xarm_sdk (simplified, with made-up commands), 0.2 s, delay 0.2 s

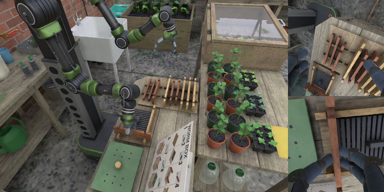R 466 -352 90, 0 8 -100, 0 100 8, 6, tips 0 -12 145, 12 11 147, -12 11 147. L 538 185 252, -28 -20 -94, 92 21 -32, 100, tips 0 59 146, 12 -58 147, -12 -58 147. Base. Camera 697 -822 864, -21 67 -71, 97 26 -4
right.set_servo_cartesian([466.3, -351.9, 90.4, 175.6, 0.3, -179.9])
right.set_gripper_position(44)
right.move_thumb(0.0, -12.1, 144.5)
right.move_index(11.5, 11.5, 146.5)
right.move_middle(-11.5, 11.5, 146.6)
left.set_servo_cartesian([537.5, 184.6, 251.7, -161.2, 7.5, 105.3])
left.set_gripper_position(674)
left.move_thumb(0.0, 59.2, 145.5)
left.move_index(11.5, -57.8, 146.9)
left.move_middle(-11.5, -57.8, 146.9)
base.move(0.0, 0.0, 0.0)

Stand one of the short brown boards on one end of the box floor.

right.set_servo_cartesian([466.0, -351.9, 79.7, 175.6, 0.3, -179.9])
right.set_gripper_position(0)
right.move_thumb(0.0, 2.5, 137.6)
right.move_index(11.5, -0.2, 141.2)
right.move_middle(-11.5, -1.6, 141.4)
left.set_servo_cartesian([537.5, 184.5, 251.7, -161.1, 7.6, 105.3])
left.set_gripper_position(675)
left.move_thumb(0.0, 59.6, 145.3)
left.move_index(11.5, -58.2, 146.9)
left.move_middle(-11.5, -58.2, 146.9)
base.move(0.1, 0.2, 0.0)
